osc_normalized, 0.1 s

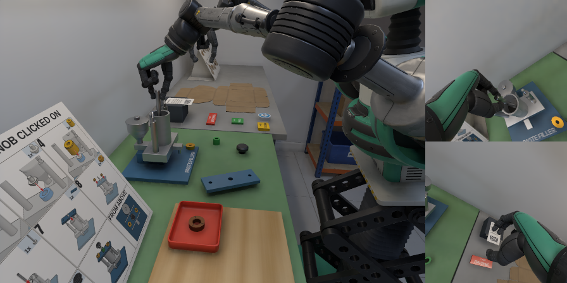R 590 -213 271, 0 0 -100, 100 -5 0, 42, tips 15 18 124, 24 75 125, 6 76 125, -10 40 66, -22 39 59. L 646 68 219, 5 -1 -100, -99 -12 -5, 3, tips 15 -32 125, 16 -56 127, 7 -45 64, -10 -43 56, -22 -41 51. Base. Camera 358 685 422, 19 -87 -46, -98 -22 2

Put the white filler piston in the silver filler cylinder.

[0.000, 0.000, 0.000, 0.000, 0.000, 0.000, 0.12, 0.000, 0.000, 0.000, 0.000, 0.000, 0.000, 0.000, 0.000, 0.000, 0.000, 0.000, 0.000, 0.000, 0.000, 0.000, 0.000, 0.001, 0.004, 0.000, 0.000, 0.000, 0.90, 0.000, 0.000, 0.000, -0.002, -0.010, -0.004, 0.000, 0.000, 0.000, 0.000, 0.000, 0.000, 0.000, 0.000, 0.000, 0.000, 0.000, 0.000]
